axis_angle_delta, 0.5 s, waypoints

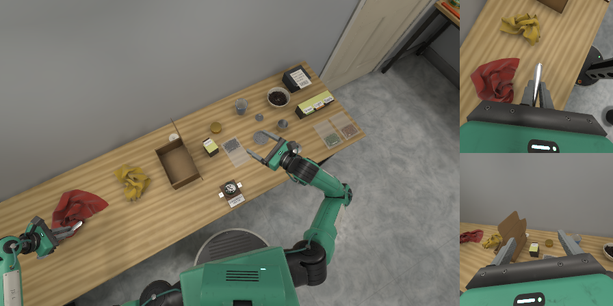R 520 -194 374, 78 57 -26, 59 -80 3, 90. L 383 597 242, 22 -38 -90, -85 -52 1, 13. Base. Camera 194 -8 1221, 34 -8 -94, -24 -97 0

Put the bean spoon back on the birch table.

right position: 10.0 4.0 -10.7; rotation: -0.57 0.81 0.18 18.0
left position: 16.0 -8.3 -6.5; rotation: 0.00 -0.09 -1.00 7.8; gripper: 0.0
base: 0.0 0.0 0.0
